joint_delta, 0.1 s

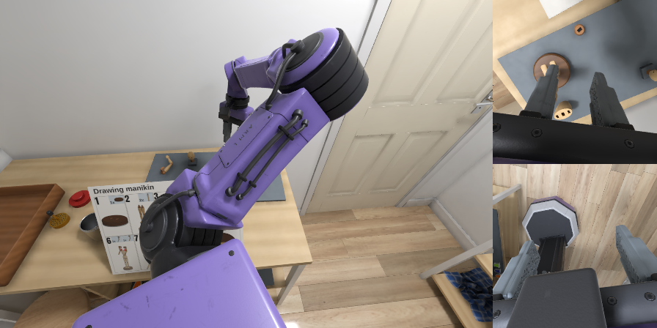R joints 170 -18 -20 112 45 -78 -5, 435 -300 371, 0 0 -100, 0 -100 0, 94. L joints 131 -3 -70 106 66 -84 -28, 297 557 279, -18 -7 -98, -51 86 3, 39. Torso joints 826. Base. Head 62 47. Camera 88 71 723, 32 61 -73, 88 -47 0

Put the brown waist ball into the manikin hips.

R502500500498500497502500 L487516522573499618246504 T498
